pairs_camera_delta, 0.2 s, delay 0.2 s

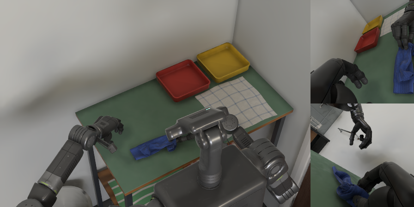R 75 140 1934, -70 48 53, -71 -44 -55, 3, tips 20 40 123, 24 61 127, 7 56 126, -11 43 56, -22 42 51. L -150 121 1815, 13 45 88, -48 81 -34, 34, tips 15 -22 125, 24 -71 125, 7 -72 125, -10 -40 66, -22 -39 59. Base. Camera 1588, -1 -65 -76

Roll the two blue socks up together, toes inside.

R: position x=+4 y=-1 z=-1 rotation rx=-0.2 ry=+1.0 rz=-0.8 grip=+42 thumb thumb_x=-5 thumb_y=-26 thumb_z=+1 index index_x=+0 index_y=+17 index_z=-2 middle middle_x=+0 middle_y=+23 middle_z=-1 ring ring_x=+1 ring_y=-2 ring_z=+8 little little_x=+1 little_y=-2 little_z=+6 | L: position x=+0 y=+0 z=+0 grip=-1 thumb thumb_x=+0 thumb_y=+0 thumb_z=+0 index index_x=+0 index_y=+0 index_z=+0 middle middle_x=+0 middle_y=+0 middle_z=+0 ring ring_x=+0 ring_y=+0 ring_z=+0 little little_x=+1 little_y=+0 little_z=-1 | base forward=+0 left=+0 turn_left=+0.0
